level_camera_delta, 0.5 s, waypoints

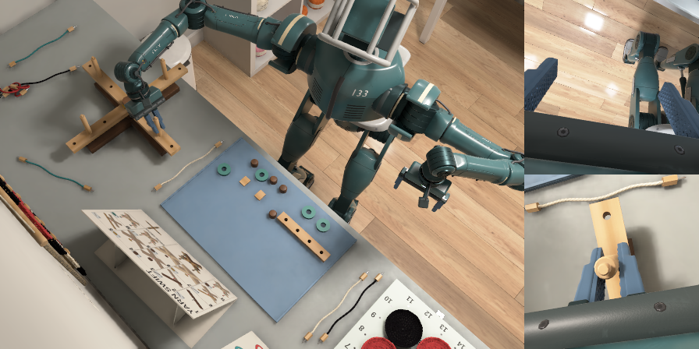R -287 1444 886, 33 87 -36, -73 -1 -69, 15. L 472 1340 610, 0 100 1, -82 0 57, 110. Base. Camera 2370, 3 89 45, 100 -3 0

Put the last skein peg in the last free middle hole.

R500503500500500500493 L500500500 B500500500
